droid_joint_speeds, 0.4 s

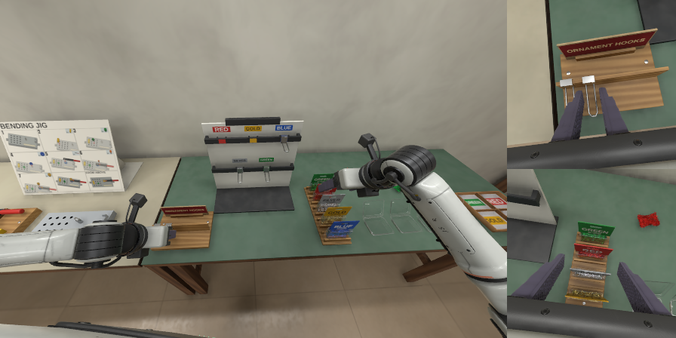R joints 33 37 -30 114 -142 93 29, 539 -225 911, 49 8 -86, 17 -99 0, 93. L joints 65 79 -105 138 -153 65 87, 358 318 814, 44 8 -89, 17 -99 -1, 28. Torso joints 380. Base. Head 7 45. Camera 151 10 1352, 71 8 -70, 12 -99 0

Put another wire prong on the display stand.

[0.00, 0.00, 0.00, 0.00, 0.00, 0.00, 0.00, 0.27, -0.04, -0.03, -0.02, -0.05, -0.06, -0.04, 0.02, 0.78, 0.000, 0.000, 0.000, 0.000, 0.00, 0.00]
